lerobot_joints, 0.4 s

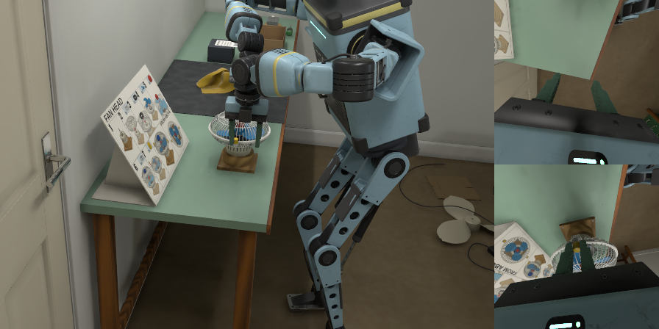R joints 113 39 -111 133 -113 52 27, 348 -61 152, 13 40 -91, -96 29 -1, 14. L joints 131 61 -117 120 -85 78 -51, 413 300 208, 0 0 -100, -96 28 0, 60. Torso joints 464. Base. Camera 733 1821 991, -19 -86 -48, -98 18 6
{"right_j1.pos": 112.9, "right_j2.pos": 39.1, "right_j3.pos": -111.4, "right_j4.pos": 133.3, "right_j5.pos": -113.3, "right_j6.pos": 51.7, "right_j7.pos": 27.5, "right_grip.pos": 13, "left_j1.pos": 130.6, "left_j2.pos": 61.2, "left_j3.pos": -117.1, "left_j4.pos": 119.7, "left_j5.pos": -85.0, "left_j6.pos": 78.2, "left_j7.pos": -50.7, "left_grip.pos": 54, "t1.pos": 463.9, "forward.pos": 0.0, "left.pos": 0.0, "turn_left.pos": 0.0}

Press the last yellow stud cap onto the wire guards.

{"right_j1.pos": 112.6, "right_j2.pos": 38.6, "right_j3.pos": -112.6, "right_j4.pos": 132.9, "right_j5.pos": -114.4, "right_j6.pos": 50.8, "right_j7.pos": 28.0, "right_grip.pos": 0, "left_j1.pos": 130.4, "left_j2.pos": 61.2, "left_j3.pos": -117.2, "left_j4.pos": 119.6, "left_j5.pos": -85.1, "left_j6.pos": 78.1, "left_j7.pos": -50.7, "left_grip.pos": 54, "t1.pos": 464.6, "forward.pos": 0.0, "left.pos": 0.0, "turn_left.pos": 0.0}
